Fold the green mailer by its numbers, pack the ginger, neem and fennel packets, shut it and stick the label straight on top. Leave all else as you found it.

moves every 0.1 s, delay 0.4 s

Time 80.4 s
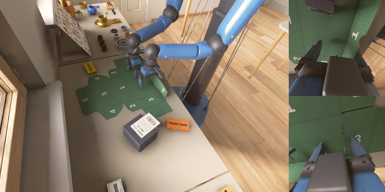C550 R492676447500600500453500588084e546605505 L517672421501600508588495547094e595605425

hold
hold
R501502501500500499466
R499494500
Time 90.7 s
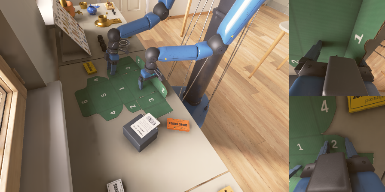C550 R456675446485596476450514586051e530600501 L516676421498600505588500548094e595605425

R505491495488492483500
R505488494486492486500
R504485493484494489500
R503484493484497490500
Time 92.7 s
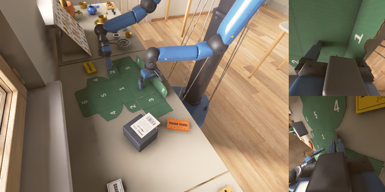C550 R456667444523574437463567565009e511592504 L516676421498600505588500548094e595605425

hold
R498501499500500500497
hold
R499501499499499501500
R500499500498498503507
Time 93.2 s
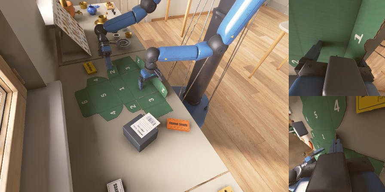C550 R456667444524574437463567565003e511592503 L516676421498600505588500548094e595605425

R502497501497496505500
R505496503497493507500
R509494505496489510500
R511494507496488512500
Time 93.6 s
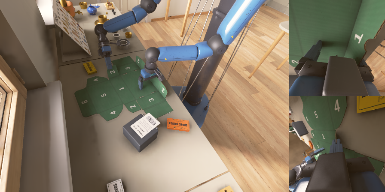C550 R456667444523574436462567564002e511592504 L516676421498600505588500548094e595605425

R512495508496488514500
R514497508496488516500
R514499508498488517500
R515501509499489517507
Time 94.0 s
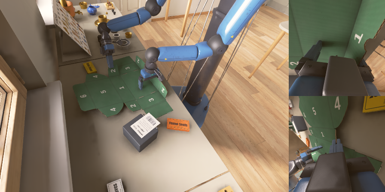C550 R458664445518573434448564556003e518596506 L516676421498600505588500548094e595605425

R515503508500489517500
R514505508501490518500
R513507508501492519500
R513509508502493519500
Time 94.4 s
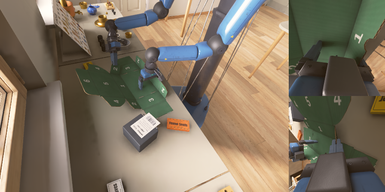C550 R464662449510573432426551544003e531602511 L516676421498600505588500548094e595605425

R512511507503495519500
R511512506503496519500
R508508503504501512500
R503501496505511498500
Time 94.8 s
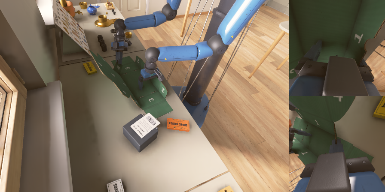C550 R470663452497573432411528535003e545606515 L516676421497600505588500548094e595605425

R499495491506517489500
R496492487507519487500
R494492486508520489500
R493493485510519491500
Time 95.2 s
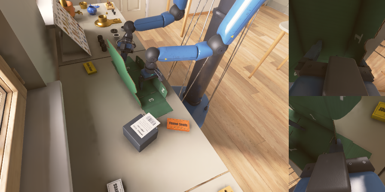C550 R474665454481574435408509537003e558607519 L516676421497600505588500548094e595605425

R492495484512518493500
R490496484514517494500
R489499484516515495500
R489500483517513496500
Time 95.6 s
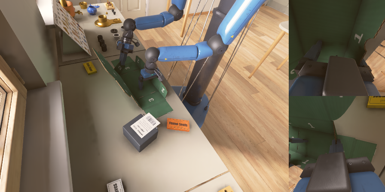C550 R473662449479585451425519564003e555607517 L516676421497600505588500548094e595605425

R491501486514509498500
R494501493507504500500
R497501498501501500500
R498501500499500500507
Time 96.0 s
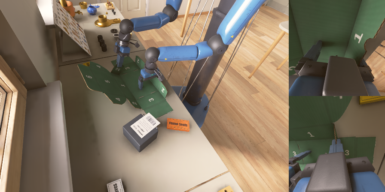C550 R470660443479595477445508583003e545605508 L516676421497600505588500548094e595605425

hold
hold
hold
hold
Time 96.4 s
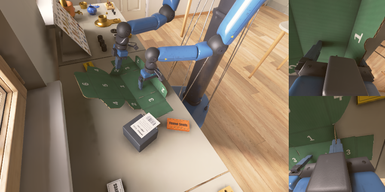C550 R468660440480597488450500587002e539603501 L516676421497600505588500548094e595605425

hold
R498501499500501500540
R498501499500501500540
R498501499500500501540
R498501499500500501540
R498501499500500500540
R499501499500500500532
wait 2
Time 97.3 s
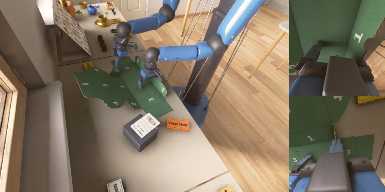C550 R468660440479597488450500587003e539603501 L516676421497600505588500547094e595605425

R506504496492499495500
R519507489478497486500
R521508483477497486500
R512507480
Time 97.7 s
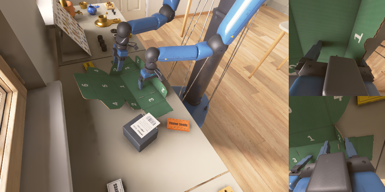C550 R468660440479597488450500587050e539603501 L516676421497600505588500547094e595605425

R505510480500500500500
R501513481504500502500
R500516484504500502500
R500518487503500501500
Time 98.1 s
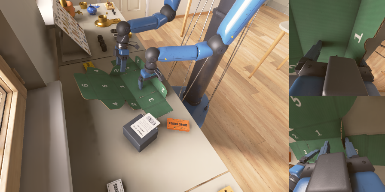C550 R474661436492593465449527582050e541604505 L516676421497600505588500547094e595605425

R500518491
R499517494
R500513497500501500500
R500507498
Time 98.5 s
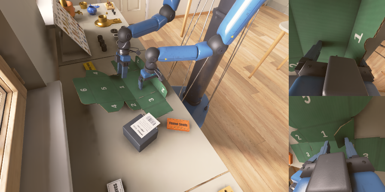C550 R476666428491594467449524583050e539603501 L516676421497600505588500547094e595605425

hold
hold
hold
hold
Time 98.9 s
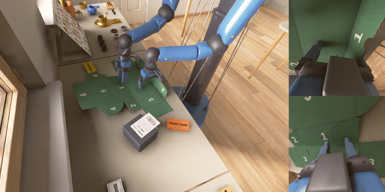C550 R476673425490594469449522583050e538602498 L516676421497600505588500547094e595605425

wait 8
R500500501
R499492503
R497484507
R494481511
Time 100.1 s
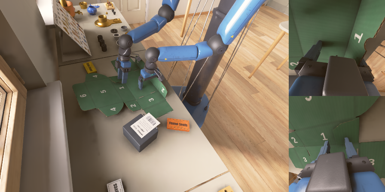C550 R476673425489594469449522583050e538602498 L516676421497600505588500547094e595605425

R492483515502500500500
R490486518504500502500
R491491515504500502500
R495497507
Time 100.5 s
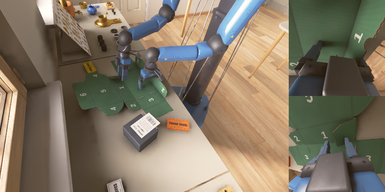C550 R476668428490594469449522583050e539603500 L516676421497600505588500547094e595605425

hold
hold
R499493520503489502510
R499484541506477504500
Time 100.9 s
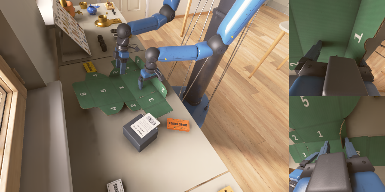C550 R472662435488595473449518584050e540603503 L516676421497600505588500547094e595605425

R499481549506472504500
R501482548506471504500
R511487543506468504500
R523493536506466504500
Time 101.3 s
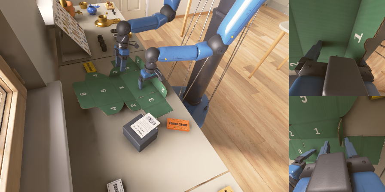C550 R473659441489596474439514578050e541604504 L516676421497600505588500547094e595605425

R533498530504465504500
R539502525503465503500
R542504523503466503500
R541504522504466503500
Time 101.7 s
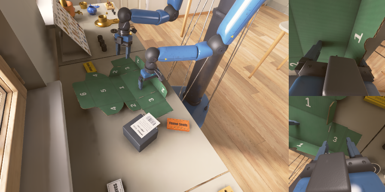C550 R476652461493597478410503543060e547606512 L516676421497600505588500547094e595605425

R541505523504465502500
R538508521503467502500
R525521514502477502500
R511532507501488501500
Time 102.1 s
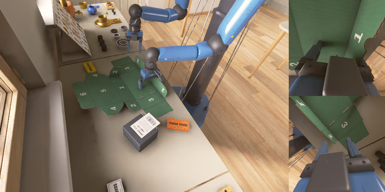C550 R494652473498598481400497492060e562607521 L516676421497600505588500547094e595605425

R503524502
R500509500500499499500
hold
hold
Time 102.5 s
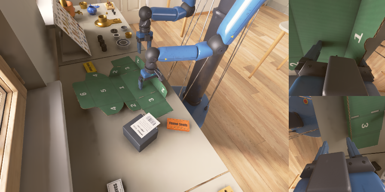C550 R509659480502599485412494452060e575605529 L516676421497600505588500547094e595605425

hold
hold
R498500499
R498499499
hold
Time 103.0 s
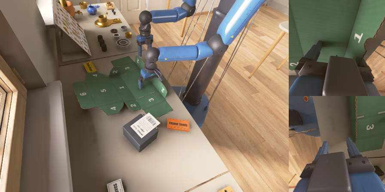C550 R509663481503599485413495450060e577605529 L516676421497600505588500547094e595605425

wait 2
R495515499500499500500
R492528498
R489523496
R487511493
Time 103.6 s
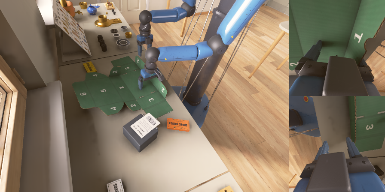C550 R509662481503599485413495451060e576605529 L516676421497600505588500547094e595605425

R485504490
R483501488
R481499484
R481499481
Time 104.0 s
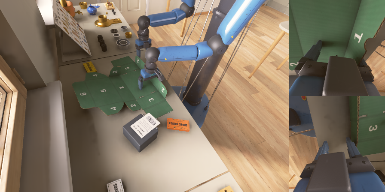C550 R506670480503599485414495450060e574606527 L516676421497600505588500547094e595605425

R485499478
R490499476
R497500474
R503500474
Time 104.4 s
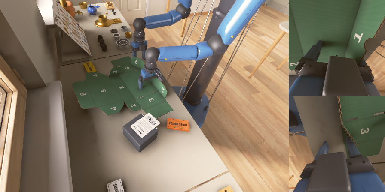C550 R500671475503599485414495450060e567607524 L516676421497600505588500547094e595605425

R508500474
R511501476
R507501485
hold
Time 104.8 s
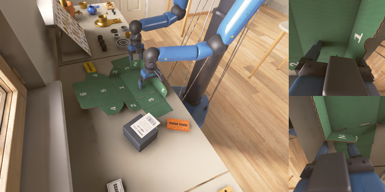C550 R496671465503599485414495450060e559607519 L516676421497600505588500547094e595605425

R499501499
R499501499
R500501499500499500460
R503501497500499500460
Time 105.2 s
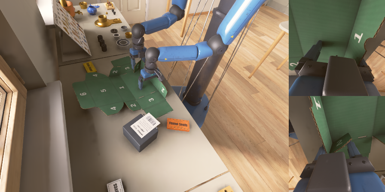C550 R500670455502599485414495450060e557607517 L516676421497600505588500547094e595605425

R506501495501500500460
R508501495501500500460
R509501495500500500490
R509500494499500500490
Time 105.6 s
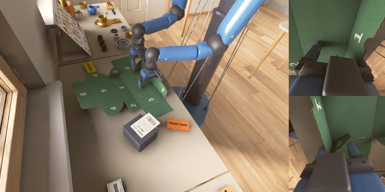C550 R500670455502599485414494449060e557607517 L516676421497600505588500547094e595605425

R508500493499500499490
R506501494500500499493
R503501495
R501501497500500500497
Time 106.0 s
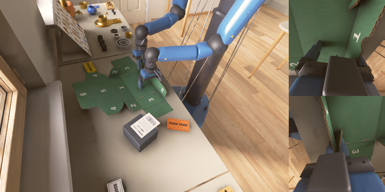C550 R504671454502599486414494450020e558607519 L516676421497600505588500547094e595605425

hold
hold
hold
hold
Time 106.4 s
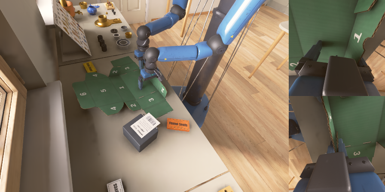C550 R507671452502599485414494450013e559607519 L516676421498600505588500547094e595605425

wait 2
R500501498501500499540
R500501498501500499540
R500501498500499500540
R500501498500499500540
R499500499501500499540
R498500499500500499540
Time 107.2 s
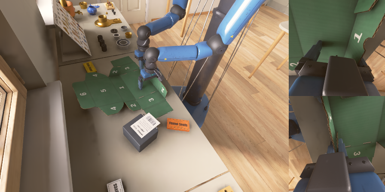C550 R507671452502599485414494450013e559607519 L516676421498600505588500547094e595605425

R498501499500500500540
hold
hold
hold
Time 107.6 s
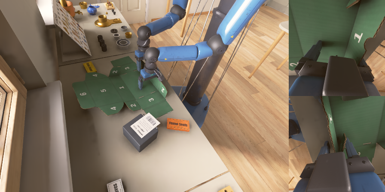C550 R507671451502599485414495449053e559607519 L516676421497600505588500547094e595605425

R495502497502500499500
R488504491505500497500
R483506486507500496500
R482506485507500497500
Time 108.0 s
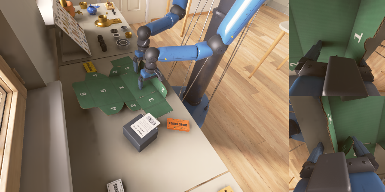C550 R507671451502599485414494449093e559607519 L516676421497600505588500547094e595605425

R486507489506500498500
R493509495
R497511498
R498513499
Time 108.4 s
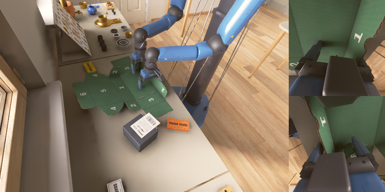C550 R503672448506599491414501449093e553607512 L516676421497600505588500547094e595605425

R499511499 L503506502
R499511500 L503499502
L504485503
L503467503
